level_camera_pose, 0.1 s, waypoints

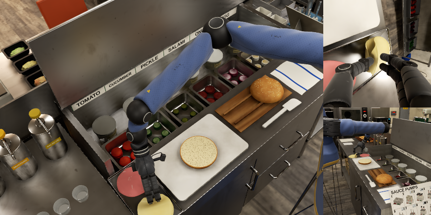R -119 1213 563, 16 81 -56, 22 -59 -78, 15, tips 0 -20 177, 15 17 178, -15 17 178. Base. Camera 1369, -5 77 64, 100 7 0
R470803391516581444522441422015t500500500i500500500m500500500 B500500500

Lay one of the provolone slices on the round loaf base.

R471806388515585450523448418014t500501500m500499499
